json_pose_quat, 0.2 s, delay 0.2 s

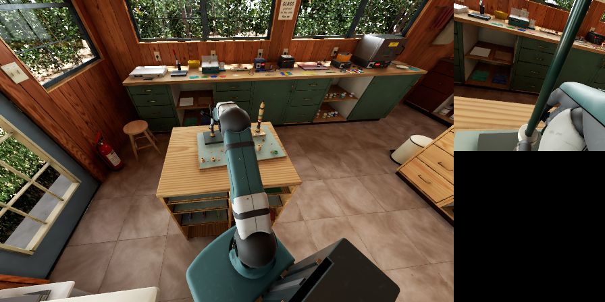R 760 -259 116, 35 26 -90, 60 -80 0, 11, tips 18 27 106, 18 62 107, 7 44 65. Base. Camera 7 128 724, 58 -39 -71, -56 -83 0
{"arm": {"position": [0.760, -0.259, 0.116], "rotation": [0.069, -0.924, -0.311, -0.214], "gripper": 0.011, "thumb": [0.018, 0.027, 0.106], "index": [0.018, 0.062, 0.107], "middle": [0.007, 0.044, 0.065]}, "base": [0.000, 0.000, 0.000]}

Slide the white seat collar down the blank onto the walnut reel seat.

{"arm": {"position": [0.760, -0.259, 0.114], "rotation": [0.069, -0.924, -0.310, -0.213], "gripper": 0.006, "thumb": [0.017, 0.031, 0.105], "index": [0.019, 0.057, 0.105], "middle": [0.007, 0.045, 0.064]}}
